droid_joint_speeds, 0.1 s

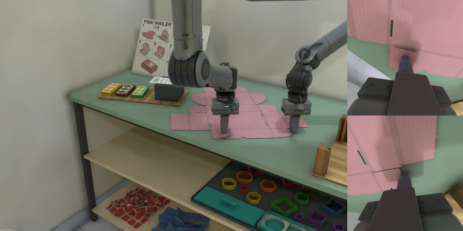R joints 44 32 -108 87 -42 -36 135, 271 -172 12, 0 -1 -100, 0 -100 1, 0. L joints -16 2 -29 87 19 -72 11, 270 93 21, -1 0 -100, 1 -100 0, 0. Torso joints 659. Base. Camera -955 296 686, 90 -1 -44, -2 -100 -2

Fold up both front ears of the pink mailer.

[0.02, 0.04, 0.03, 0.10, -0.07, -0.04, 0.06, 1.00, 0.00, 0.00, 0.00, 0.00, 0.00, 0.00, 0.00, 1.00, -0.001, 0.000, 0.000, 0.00]
